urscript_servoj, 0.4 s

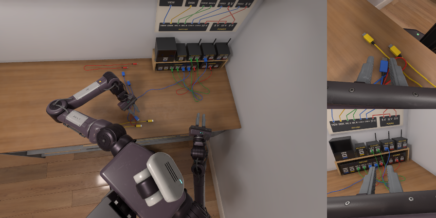R joints 2 30 -34 135 1 -35 25, 489 1 260, 83 56 -9, 56 -83 1, 20. L joints -54 65 44 116 -79 27 8, 283 313 77, 2 -71 -70, -100 -2 0, 29. Torso joints 641. Base. Camera 68 50 1149, 32 13 -94, 68 -73 12
servoj([0.0324, 0.5183, -0.5884, 2.3558, 0.0135, -0.6045, 0.4344]) # right
rq_move(208) # right
servoj([-0.9353, 1.1424, 0.7691, 2.0229, -1.3818, 0.4665, 0.1394]) # left
rq_move(189) # left
set_torso([0.641])
set_base([0.000, 0.000, 0.0000])

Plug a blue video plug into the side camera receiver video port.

servoj([0.0318, 0.5188, -0.5885, 2.3569, 0.0140, -0.6046, 0.4337]) # right
servoj([-0.9341, 1.1956, 0.6764, 1.9940, -1.3315, 0.4657, 0.0779]) # left
set_base([0.000, 0.000, 0.0001])
